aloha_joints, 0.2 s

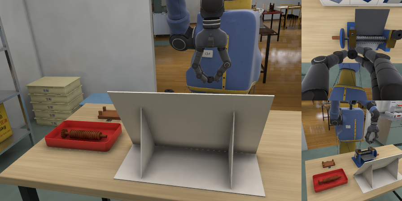R joints 152 -1 -140 103 -27 51 -83, 687 97 206, 0 0 -100, 15 -99 0, 21, tips 0 -23 176, 15 20 178, -15 20 178. Torso joints 448. Camera 1589 312 492, -82 -43 -38, -44 89 -7
[2.661, -0.026, -2.437, 1.794, -0.470, 0.892, -1.451, 0.14, 0.000, -0.023, 0.176, 0.015, 0.020, 0.178, -0.015, 0.020, 0.178, 0.448]

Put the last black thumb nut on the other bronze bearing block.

[2.669, -0.083, -2.520, 1.741, -0.350, 0.918, -1.827, 0.04, 0.000, -0.008, 0.171, 0.015, 0.008, 0.174, -0.015, 0.006, 0.173, 0.448]
